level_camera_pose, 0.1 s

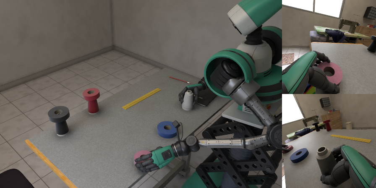R 275 822 1221, -30 57 -77, -95 -12 28, 50, tips 16 13 124, 21 77 125, 4 79 126, -12 78 121, -28 74 109. L 23 838 809, -63 64 43, 66 16 73, 80, tips 16 0 126, 21 -89 126, 4 -99 125, -12 -96 122, -28 -93 107. Camera 1615, 0 53 85, 100 -1 0
R569706555470557423405488528050t500500500i500500500m500500500r500500500l500500500 L506710452437564543566516573080t500500500i500500500m500500500r500500500l500500500

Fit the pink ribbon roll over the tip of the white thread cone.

R569704556470557423405488528035t500521497i500490499m500492499r500498500 L506705452438564545568516571065t500484502i500506500m500508500r500503500l500499500
